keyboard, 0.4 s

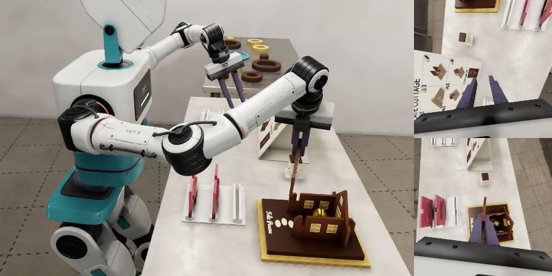R 253 481 846, 12 92 37, 95 0 -31, 8. L 121 518 1248, 37 93 -3, -89 35 -29, 36. Base. Camera 736, 1 47 88, 100 -2 0

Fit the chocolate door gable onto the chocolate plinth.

R> d5 f4 s5 q2 x8
